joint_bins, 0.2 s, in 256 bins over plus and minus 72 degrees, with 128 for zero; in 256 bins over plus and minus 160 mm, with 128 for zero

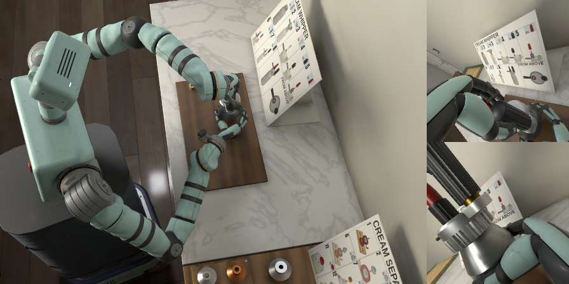R joints 35 33 -33 108 11 -28 130, 577 -35 133, 31 95 -9, 95 -31 0, 77, tips 13 -5 104, 18 85 105, 4 83 106. L joints 127 14 -86 59 128 -130 155, 565 -68 279, 1 2 -100, -74 -67 -3, 37, tips 13 -15 105, 20 -64 106, 5 -64 105. Torso joints 184. Base. Camera 235 -810 1469, 16 45 -88, 92 -38 -3

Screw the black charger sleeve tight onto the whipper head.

128 128 128 128 128 128 128 195 128 128 128 128 128 128 128 128 128 130 124 124 119 136 124 135 118 128 128 128 128 128 128 128 128 128 128 128 128 128
